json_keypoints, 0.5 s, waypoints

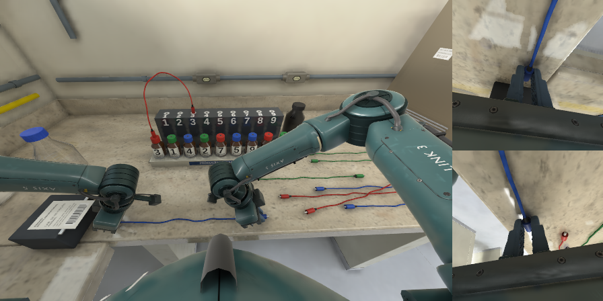R 320 -109 19, 1 -51 -86, 100 1 0, 12. L 316 316 19, 0 49 -87, -100 -1 0, 12. Base. Camera 114 -3 461, 75 -2 -66, -3 -100 0
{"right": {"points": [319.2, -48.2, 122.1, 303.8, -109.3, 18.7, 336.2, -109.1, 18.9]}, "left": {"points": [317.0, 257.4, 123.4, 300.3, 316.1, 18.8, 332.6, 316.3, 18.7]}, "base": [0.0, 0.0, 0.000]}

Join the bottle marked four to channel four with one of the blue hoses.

{"right": {"points": [350.1, -68.1, 239.5, 361.8, -80.0, 120.2, 380.7, -86.2, 124.4]}, "left": {"points": [349.7, 260.7, 240.6, 359.8, 268.7, 120.9, 378.7, 274.9, 124.6]}, "base": [-0.2, 0.0, 0.000]}
